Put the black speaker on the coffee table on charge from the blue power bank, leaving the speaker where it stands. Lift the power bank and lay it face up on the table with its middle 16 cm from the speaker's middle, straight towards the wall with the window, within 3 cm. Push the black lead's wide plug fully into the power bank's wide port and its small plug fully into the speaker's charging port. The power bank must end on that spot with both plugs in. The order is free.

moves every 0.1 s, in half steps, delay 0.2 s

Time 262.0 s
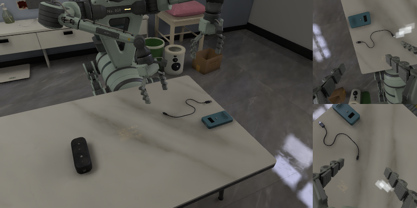C538 R502640444531593478442500418116e401562462 L555606477500600500409500459116e571557559

R515524502500500500460 L490518495489498515460
R529544506500500500460 L482534492478496530460
R536552508 L479540489474494537500
R538550506 L478536487472494538500
R531546505500502500460 L478536487472496535460
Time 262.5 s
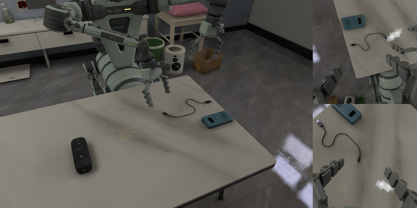C538 R508648445530593478442500419110e408566462 L552612475482597486412478458113e575565567

R522540504500502500460 L479536489474496534460
R513524502500500497460e515506502 L485526492480496526460
R504512502500500497460e503502500 L490516495486496518460
R500504500499500499473 L495508497492498509460
L499504499498500504460
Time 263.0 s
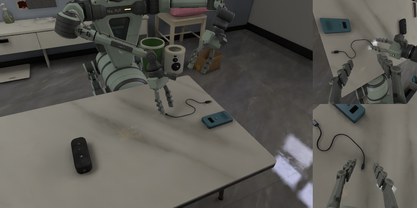C538 R513656446531593478441500419040e414571463 L547620472458584466424447463076e580576577

hold
R500498500 L500500500500500500460
L500500500500500500463
hold
hold
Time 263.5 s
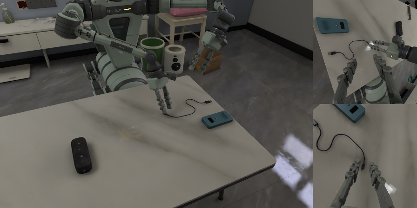C538 R513657446531593478441500419028e414571462 L547621472457583465425445463039e580576578

hold
hold
R501520501 L490516495492500509471
R503538500500498500500 L481532490485498519500
R503536500 L479542489482496524500e504530526
R501520501500500500472 L478536490480496526500
